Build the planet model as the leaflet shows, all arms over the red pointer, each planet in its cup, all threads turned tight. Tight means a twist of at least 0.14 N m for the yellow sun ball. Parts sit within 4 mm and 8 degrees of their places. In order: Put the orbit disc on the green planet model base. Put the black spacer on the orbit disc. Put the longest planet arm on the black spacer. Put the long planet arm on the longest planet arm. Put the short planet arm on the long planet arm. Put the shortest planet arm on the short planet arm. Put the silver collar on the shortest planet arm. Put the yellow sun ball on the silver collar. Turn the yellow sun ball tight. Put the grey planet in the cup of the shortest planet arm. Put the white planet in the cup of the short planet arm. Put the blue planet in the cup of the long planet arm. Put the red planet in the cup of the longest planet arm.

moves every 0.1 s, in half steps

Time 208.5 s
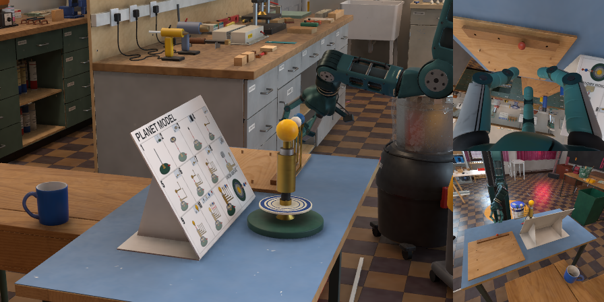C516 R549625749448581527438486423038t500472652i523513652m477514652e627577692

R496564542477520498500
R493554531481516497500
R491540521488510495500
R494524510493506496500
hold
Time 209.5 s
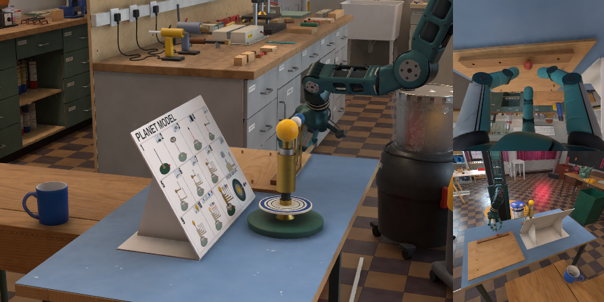C516 R547642758454587519426475437037t500473652i523513652m477514652e615573701

R487538505t500502500i499499500m501499500
R486534508t500501500i499499500m502499500
R487528505t500504499i495497498m505497498
R491522504t500501500i500500501m501500500
R494512501t500504499i496498499m504498499
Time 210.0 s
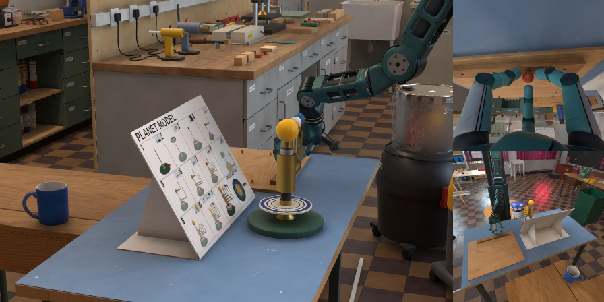C516 R544650759454587519426475437029t500477652i519511651m481511651e609570705

R498504500t500500501i501501502m499501502
Rt500501500i498499499m502499500
Rt500498501i502501501m498501501
Rt500500501i499499500m502499500
Rt500503501i497498501m503498501
Rm504498500
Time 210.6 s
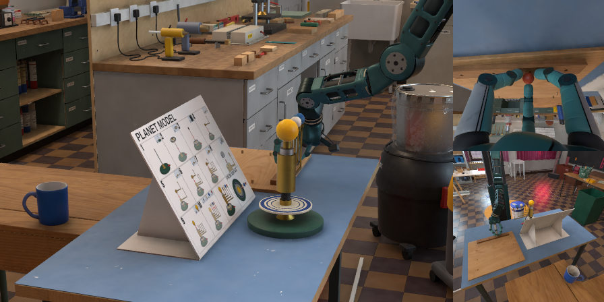C516 R544651760454587520426475437025t500480652i518511652m482510652e609570705

Rt500504500i496498500m504498500
Rt500504500i495497500m505497500
Rt500501500i498499499m502499499
Rt500503498i495497497m506497497
Rt500504498i494496496m507496496
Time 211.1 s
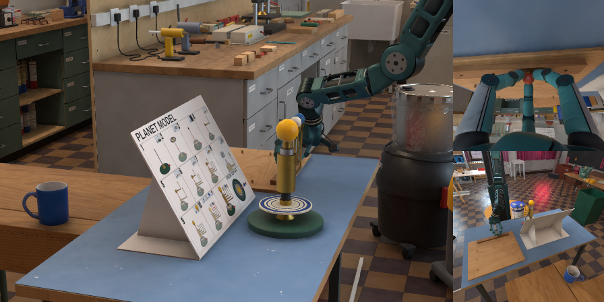C516 R544651759454587519426475437018t500483652i515509652m485509653e609570705

hold
Rt500503499i495497498m505497498
R500498500t500502499i496498498m504498498
R500490500
R500482500
R500476500
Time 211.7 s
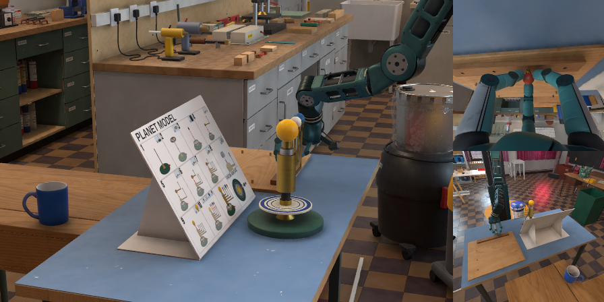C516 R544649759454587519426475437018t500482652i515509652m485509652e609570705

R500472500
R500472500
R500474500
R500486500
R500496500
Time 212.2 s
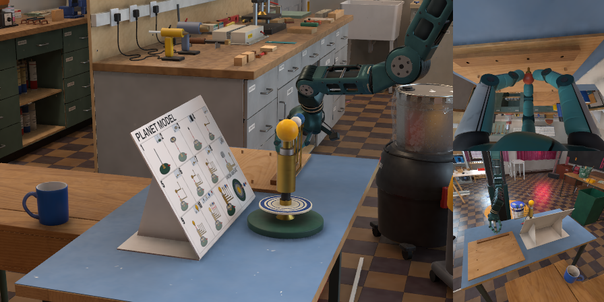C516 R544642759454587519426475437018t500482652i515509652m485509652e612572704

hold
hold
R500480494500496500500
R501458487500492502500
R502440475500486502500
R502428460500482500500t500503499m505497498
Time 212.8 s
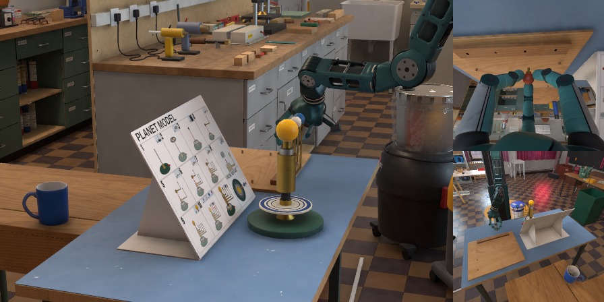C516 R544634756452586517430475433018t500482652i515509652m485509652e615573701

R503422446500478500500t500504498m505496497
R502424437500476502500i495497498m506496497
R505428433499474502500
R507430430498472500500i495496498
R508434426498470500500
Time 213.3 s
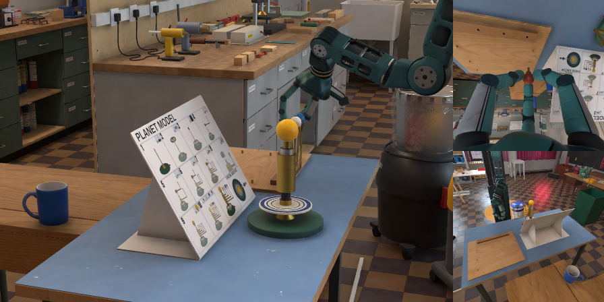C516 R546614739449586506447474419018t500483652i515509652m485508652e623576694

R509438423499468502500
R511442421498468500500
R513448420498468500500
R511462423498468500500
R512476433498472500500
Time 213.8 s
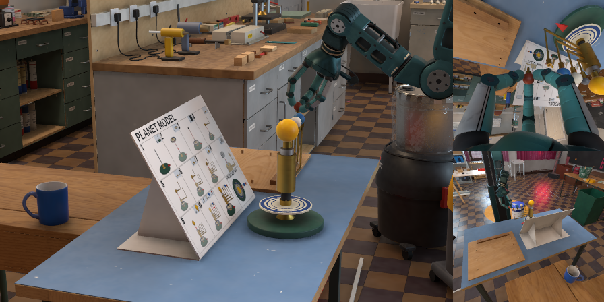C516 R549599717449585490473473407018t500483652i515509652m485509652e628578690

R508492450498478500500
R504504468499486502500t500503499i496497498m504497498
R502506485500492500500t500502499i497497498m503497498
R501502496500498500500i497497498m503497498
Ri497497498m504497498
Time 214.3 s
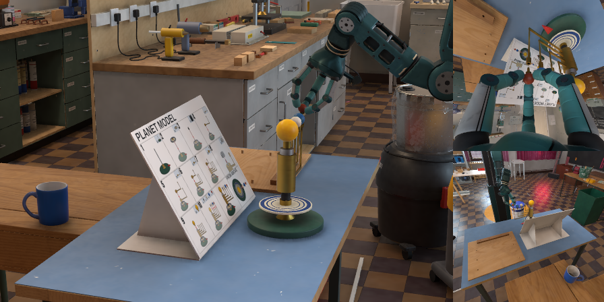C516 R551598709450585484485473405018t500482652i515509652m485509652e631578688

Rm504497498
R500502500
R500508500498500499500
R500512500
R500514500
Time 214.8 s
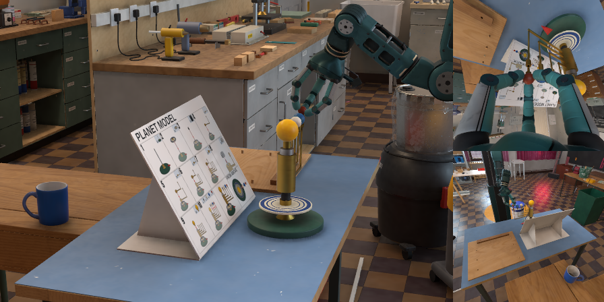C516 R550600710451585483484472405018t500482652i515509652m485509652e632578688

R500514500
hold
hold
hold
R500508500t500501499i498499499m502498499
